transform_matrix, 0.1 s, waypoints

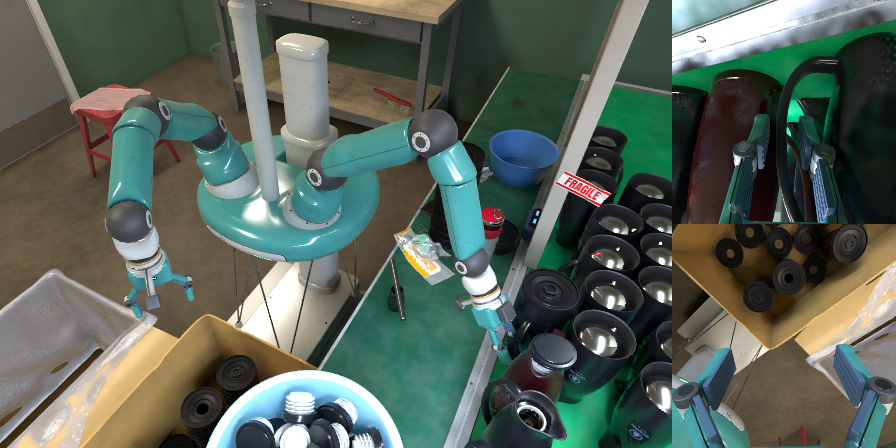R 537 82 240, 1 -1 -100, 80 -61 1, 90. L 205 738 85, 24 60 -76, -93 36 -1, 27. Camera 862 682 1011, -63 -36 -69, -49 87 -2
right matrix: 0.606 0.796 0.006 0.537 0.796 -0.606 -0.008 0.082 -0.002 0.010 -1.000 0.240; gripper: 0.090
left matrix: -0.273 -0.931 0.242 0.205 -0.714 0.365 0.597 0.738 -0.644 -0.010 -0.765 0.085; gripper: 0.027

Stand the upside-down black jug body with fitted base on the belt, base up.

right matrix: 0.595 0.804 0.007 0.537 0.804 -0.595 -0.005 0.080 0.000 0.009 -1.000 0.241
left matrix: -0.275 -0.934 0.230 0.197 -0.714 0.358 0.602 0.711 -0.644 0.001 -0.765 0.105
